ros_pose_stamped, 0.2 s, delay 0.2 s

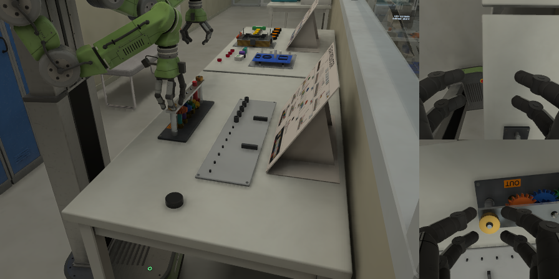R 284 -80 123, 0 0 -100, 24 97 0, 30, tips 18 -23 146, 18 23 146, -18 23 147, -18 -23 147. L 276 510 170, 0 0 -100, 98 -19 0, 59, tips 18 38 138, 18 -37 138, -18 -38 138, -18 38 138. Base. Camera 529 -1045 544, -12 86 -49, 99 12 -3
right_pose: {position: {x: 0.2838, y: -0.0801, z: 0.1229}, orientation: {x: -0.123, y: -0.992, z: 0.000, w: 0.002}}
right_gripper: {position: 0.0297}
right_thumb: {thumb_x: 0.0183, thumb_y: -0.0228, thumb_z: 0.1464}
right_index: {index_x: 0.0184, index_y: 0.0230, index_z: 0.1464}
right_middle: {middle_x: -0.0184, middle_y: 0.0228, middle_z: 0.1467}
right_ring: {ring_x: -0.0184, ring_y: -0.0226, ring_z: 0.1467}
left_pose: {position: {x: 0.2760, y: 0.5099, z: 0.1700}, orientation: {x: -0.771, y: -0.636, z: 0.001, w: 0.000}}
left_gripper: {position: 0.0587}
left_thumb: {thumb_x: 0.0183, thumb_y: 0.0375, thumb_z: 0.1377}
left_index: {index_x: 0.0184, index_y: -0.0372, index_z: 0.1378}
left_middle: {middle_x: -0.0184, middle_y: -0.0379, middle_z: 0.1379}
left_ring: {ring_x: -0.0184, ring_y: 0.0379, ring_z: 0.1380}
base: {forward: 0.0000, left: 0.0000, turn_left: 0.000}

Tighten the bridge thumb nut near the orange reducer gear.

right_pose: {position: {x: 0.2851, y: -0.0788, z: 0.1233}, orientation: {x: 0.302, y: -0.953, z: -0.001, w: 0.001}}
right_gripper: {position: 0.0293}
right_thumb: {thumb_x: 0.0184, thumb_y: -0.0225, thumb_z: 0.1463}
right_index: {index_x: 0.0184, index_y: 0.0233, index_z: 0.1463}
right_middle: {middle_x: -0.0184, middle_y: 0.0226, middle_z: 0.1467}
right_ring: {ring_x: -0.0184, ring_y: -0.0223, ring_z: 0.1467}
left_pose: {position: {x: 0.2756, y: 0.5100, z: 0.1702}, orientation: {x: -0.771, y: -0.636, z: 0.001, w: 0.000}}
left_gripper: {position: 0.0589}
left_thumb: {thumb_x: 0.0182, thumb_y: 0.0385, thumb_z: 0.1379}
left_index: {index_x: 0.0184, index_y: -0.0376, index_z: 0.1380}
left_middle: {middle_x: -0.0184, middle_y: -0.0378, middle_z: 0.1380}
left_ring: {ring_x: -0.0184, ring_y: 0.0380, ring_z: 0.1379}
base: {forward: 0.0000, left: -0.0001, turn_left: 0.000}
